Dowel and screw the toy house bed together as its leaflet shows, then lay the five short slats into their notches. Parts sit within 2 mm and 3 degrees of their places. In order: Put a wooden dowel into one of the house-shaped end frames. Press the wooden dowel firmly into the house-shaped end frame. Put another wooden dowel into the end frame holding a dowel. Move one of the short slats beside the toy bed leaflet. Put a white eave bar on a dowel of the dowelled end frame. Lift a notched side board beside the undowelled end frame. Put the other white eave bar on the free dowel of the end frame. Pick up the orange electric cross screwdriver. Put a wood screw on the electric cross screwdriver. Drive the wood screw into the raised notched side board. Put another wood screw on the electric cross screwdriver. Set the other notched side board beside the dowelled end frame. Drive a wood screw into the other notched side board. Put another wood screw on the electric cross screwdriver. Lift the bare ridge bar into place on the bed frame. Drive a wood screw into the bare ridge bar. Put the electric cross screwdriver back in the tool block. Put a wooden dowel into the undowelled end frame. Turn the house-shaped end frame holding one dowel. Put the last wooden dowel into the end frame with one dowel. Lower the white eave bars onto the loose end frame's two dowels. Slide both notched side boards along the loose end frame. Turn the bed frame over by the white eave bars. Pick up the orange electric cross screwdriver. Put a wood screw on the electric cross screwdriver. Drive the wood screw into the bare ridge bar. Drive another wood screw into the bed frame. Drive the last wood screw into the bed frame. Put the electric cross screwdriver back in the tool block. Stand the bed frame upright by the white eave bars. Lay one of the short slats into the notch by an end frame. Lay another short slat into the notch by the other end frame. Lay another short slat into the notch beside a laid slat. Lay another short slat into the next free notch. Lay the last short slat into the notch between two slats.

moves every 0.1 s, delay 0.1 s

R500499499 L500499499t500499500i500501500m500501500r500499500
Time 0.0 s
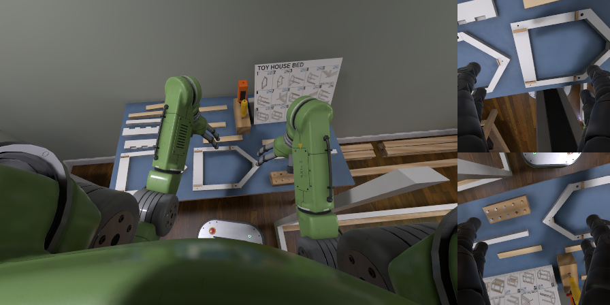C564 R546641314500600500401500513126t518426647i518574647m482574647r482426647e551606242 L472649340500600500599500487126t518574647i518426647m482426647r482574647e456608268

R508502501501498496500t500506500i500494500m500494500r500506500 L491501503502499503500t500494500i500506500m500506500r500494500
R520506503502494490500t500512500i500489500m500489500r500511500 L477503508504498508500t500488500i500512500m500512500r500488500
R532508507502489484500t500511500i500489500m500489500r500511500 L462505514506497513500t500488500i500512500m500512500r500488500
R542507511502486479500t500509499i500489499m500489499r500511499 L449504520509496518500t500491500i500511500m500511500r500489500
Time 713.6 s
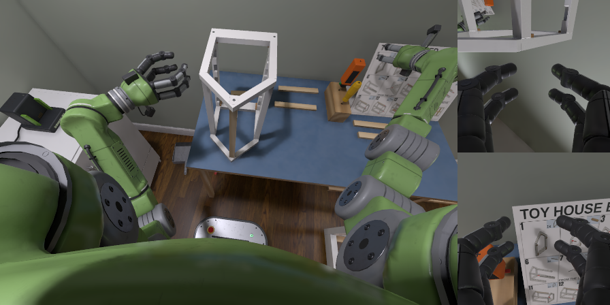C564 R659608412519545587598499479056t519464647i518536647m482536647r482464647e598588299 L467580357574500568432500574042t519529647i518471646m482471647r482529647e450628263

hold
hold
hold
hold
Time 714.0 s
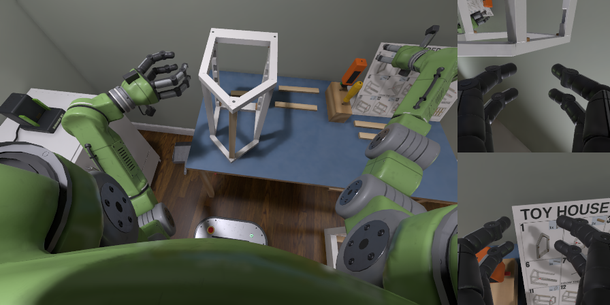C564 R659610411519546587598499479056t519464647i518536647m482536647r482464647e598588297 L467581357574500568432500574042t519529647i518471646m482471647r482529647e450628260

R487491493499496498500t500505500i500495500m500495500r500505500 L498514503500504500500t500498500i500503500m500503500r500497500
R473484487498491495500 L497530508500510500500t500491498i500513497m500514497r500486497
R461479480497486492500t500505500i500495500m500495500r500505500 L492543511500515500500t500496499i500505499m500505499r500495499
R453476474497482490500t500505500i500494500m500495500r500505500 L488550512500519500500t500501500i500499500m500498500r500501500
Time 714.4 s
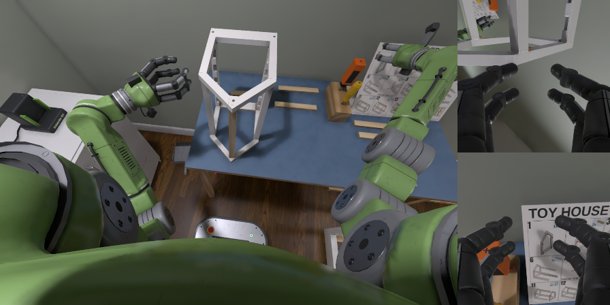C564 R653606409515546587599495485050t519468647i518533647m482533647r482467647e595591295 L467587358578500562438500578037t519527646i518474646m482475646r482526646e448629263

R449478470498478488500t500501500i500498500m500498500r500502500 L488553513500524500500t500504501
R447481469499475487500t500511497i500483496m500484496r500516496 L490551513500527500500m500495501r500505501
R448486469500473486500t500502500i500498500m500498500r500502500 L495542511500528500500i500498501
R451490470502473486500t500509498i500488497m500488497r500512497 L502532508500527501500
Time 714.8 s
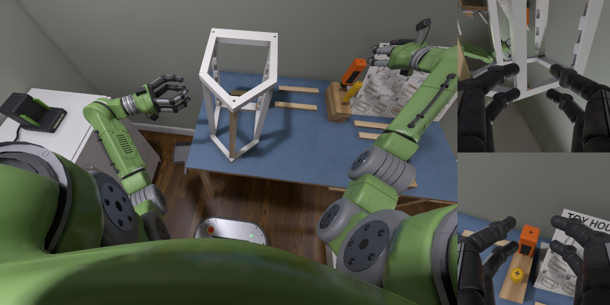C564 R632597397498547588596478515039t519472646i518527647m482528646r482473646e589598287 L464609363595499532468500595037t519527646i518474646m482473646r482526646e441629278

R463494476503478489500t500496502i500506502m500505502r500495502 L507519505500520502500
R476496484503484493500t500497501i500505501m500504501 L508507501499513502500
R483498487502488495500 L508502498499509501500
R483498488503489494500i500503500 L508502499500508501500
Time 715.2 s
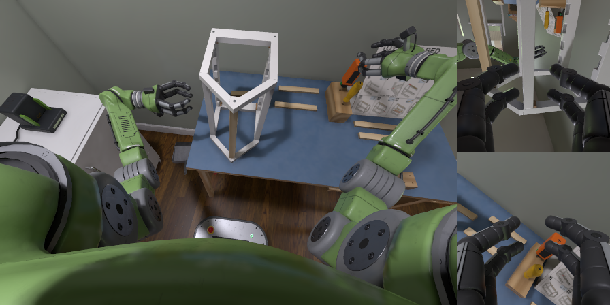C564 R616595387479546586582461541033t519475647i518524646m482524646r482476646e585602280 L466619365600499502498500600038t519527646i518473647m482473646r482527646e435623293

R482499488503488494500 L508503500500508501500
R474500485505483491500r500499500 L515501498500507500500
R466500480509478488500 L522500497500505500500
R463502477512475486500 L518499496
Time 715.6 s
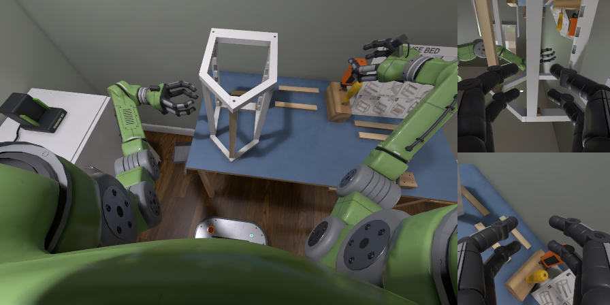C564 R606594382468545584568450553038t519473647i518527646m482527646r482474647e583604278 L470620364599500490510500599038t519527646i518473647m482473646r482527646e436620299

R464504476513474485500
R466505478515475486500
R468506481517475487500
R470508483518476487500
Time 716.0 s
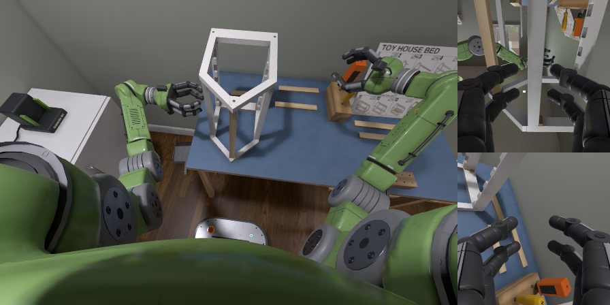C564 R590596372448538577534427559038t519473647i518527646m482527646r482473647e579610273 L475620364599500488512500599038t519527646i518473647m482473646r482527646e438621298

R472509484519477487500
R473510484520478488500
R474511485522479488500 L500499499
R476511487523480489500
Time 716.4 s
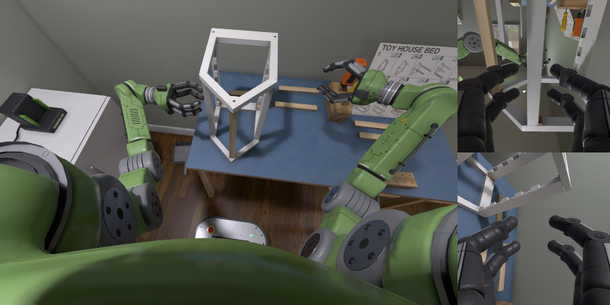C564 R578599365431530566500409542038t519473647i518527646m482527646r482473647e576614270 L475620364599500488512500599038t519527646i518473647m482473646r482527646e438621298

R478512488523481489500
R479512489524482490500
R480512490525483491500
R482512491526483491500
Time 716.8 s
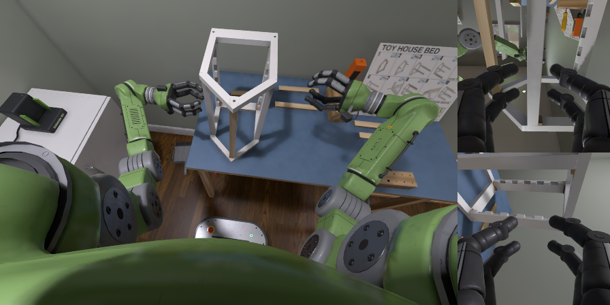C564 R567604360419522554477403505038t519473647i518527646m482527646r482473647e574619269 L475620364599500488512500599038t519527646i518473647m482473646r482527646e438621298

R483512492527484491500
R484512493527486493500
R485512494527487493500
R486512495528487493500
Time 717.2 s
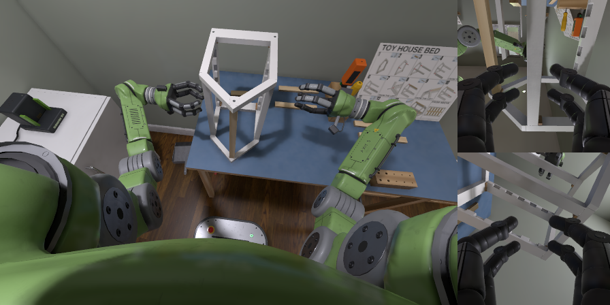C564 R559610356409512540469416456038t519473647i518527646m482527646r482473647e572622270 L475620364599500488512500599038t519527646i518473647m482473646r482527646e438621298

R487512496529488494500
R487512496529489495500
R488511497530489496500
R488510498530490496500
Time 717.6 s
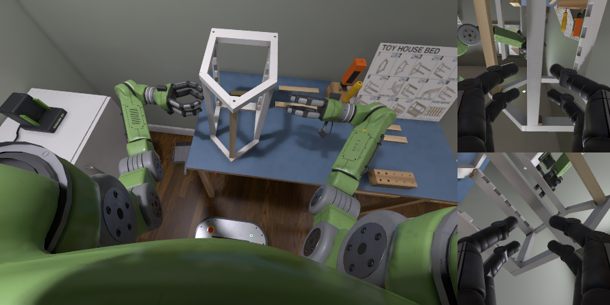C564 R553615354404506527474446420038t519473647i518527646m482527646r482473647e572624274 L475620364599500488512500599038t519527646i518473647m482473646r482527646e438621298

R489509499530491496500
R490507500528492497500
R490504501525494498500
R485502501518496499500
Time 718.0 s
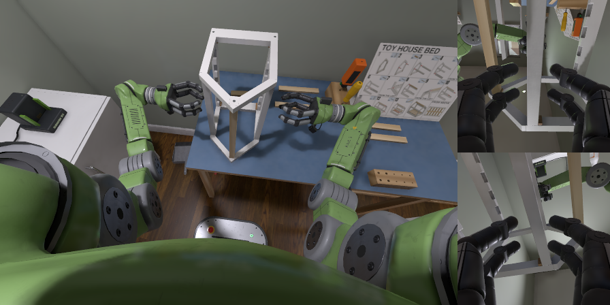C564 R549619354401502517483482403038t519473647i518527646m482527646r482473647e572624277 L475620364599500488512500599038t519527646i518473647m482473646r482527646e438621298

R480500501510498500500
R485499500
R493500499
hold
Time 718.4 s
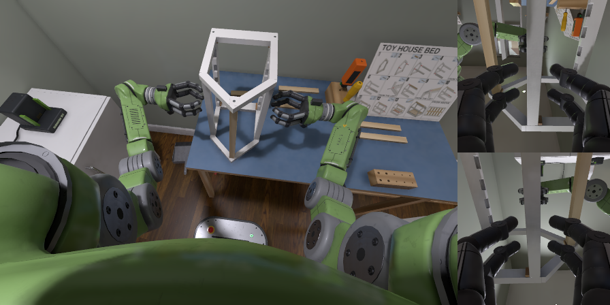C564 R542619355401500513487500401038t519473647i518527646m482527646r482473647e570624277 L475620364599500488512500599038t519527646i518473647m482473646r482527646e438621298

R501500499500500500500
hold
hold
R500499499
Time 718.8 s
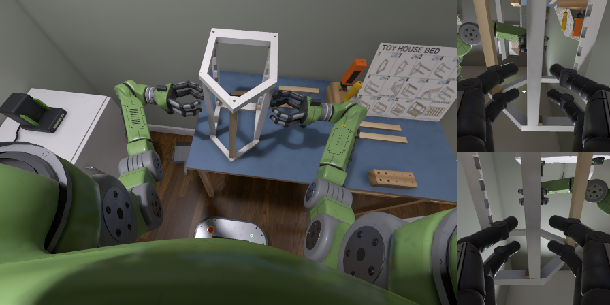C564 R542620355401500513487500401038t519473647i518527646m482527646r482473647e570624277 L475620364599500488512500599038t519527646i518473647m482473646r482527646e438621298

hold
R501499500
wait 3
R491500499 L509499498500501500500
R483500500 L517499498
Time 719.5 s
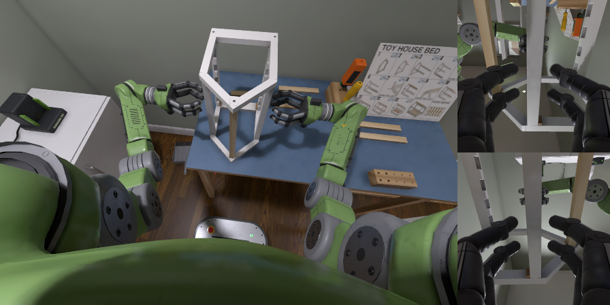C564 R542620355401500513487500401038t519473647i518527646m482527646r482473647e569625277 L475620364599500488512500599038t519527646i518473647m482473646r482527646e439621298

R482500501 L518499498
R486500501 L515499497501500500500
R492499500
R498499499 L503499498
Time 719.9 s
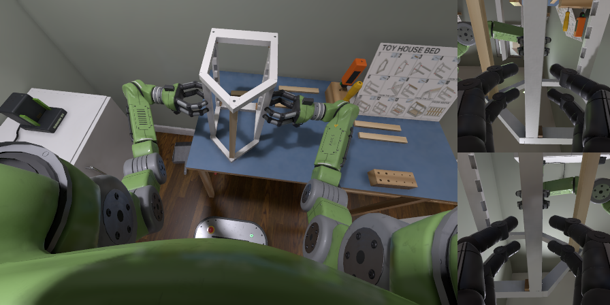C564 R535620356401500513487500401038t519473647i518527646m482527646r482473647e567625277 L482620363599500487513500599038t519527646i518473647m482473646r482527646e441622297

L500499499
Rt500503500i500498500m500498500r500503500 Lt500498500i500503500m500502500r500498500
Rt500509500i500492500m500492500r500509500 Lt500492500i500509500m500508500r500492500
Rt500512500i500488500m500488500r500512500 Lt500489500i500512500m500512500r500489500
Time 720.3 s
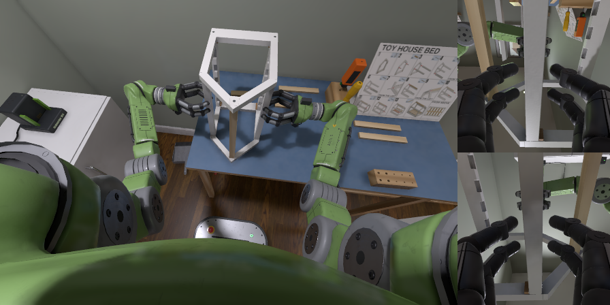C564 R534620356401500513487500401036t519475647i518526646m482526646r482474647e567626277 L483620363599500487513500599036t519526646i518474647m482474646r482526646e441622297

Rt500512500i500488500m500488500r500513500 Lt500489500i500512500m500512500r500489500
Rt500506500i500490500m500493500r500506500 Lt500495500i500502499m500505500r500495500
Rt500502499i500499500m500499500r500502499 Lt500489495i500518492m500516493r500484493
Rt500518492i500477489m500476489r500524488 L501499499t500474485i500539476m500537477r500464478
